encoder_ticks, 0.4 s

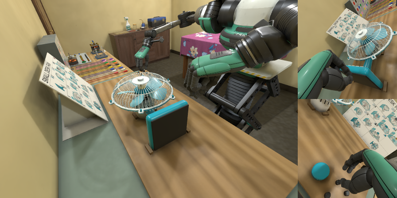R joints 121 107 -125 118 85 -45 -11, 412 -407 900, 3 1 -100, 93 36 3, 19, tips 15 30 124, 24 64 125, 7 64 125, -10 40 66, -21 39 59. L joints 90 66 -79 110 96 -45 -8, 526 147 1036, 15 -19 -97, -63 74 -24, 0, tips 15 -40 124, 17 -52 125, 6 -44 68, -10 -41 60, -21 -40 55. Torso joints 256. Base. Camera 773 372 1246, -36 -74 -57, -87 48 -9
3429,3270,627,3390,3016,1532,1923,19,15,30,124,24,64,125,7,64,125,-10,40,66,-21,39,59,3077,2801,1147,3302,3146,1535,1957,0,15,-40,124,17,-52,125,6,-44,68,-10,-41,60,-21,-40,55,256,0,0,2048

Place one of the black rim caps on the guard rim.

3402,3281,635,3383,3017,1547,1913,21,15,29,124,24,66,125,6,65,125,-10,40,67,-21,39,59,3078,2802,1147,3303,3145,1534,1959,0,15,-43,123,18,-48,124,6,-44,68,-10,-41,60,-20,-39,55,256,0,0,2048
